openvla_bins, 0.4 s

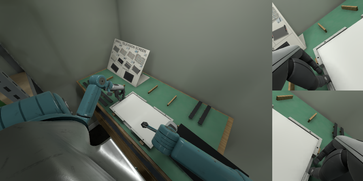R 146 226 515, -8 66 75, 76 -44 47, 3, tips 15 34 124, 16 60 125, 7 44 74. L -105 53 697, 10 78 61, -65 52 -55, 4, tips 25 -33 124, 16 -60 125, 6 -44 75. Base. Head 45 43. Camera 555, 0 -73 -69

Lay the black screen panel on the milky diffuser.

156 125 92 130 127 129 11 128 128 128 128 128 128 128 128 128 157 126 92 130 127 129 13 120 128 128 128 128 128 128 128 128 128 128 128 128 128
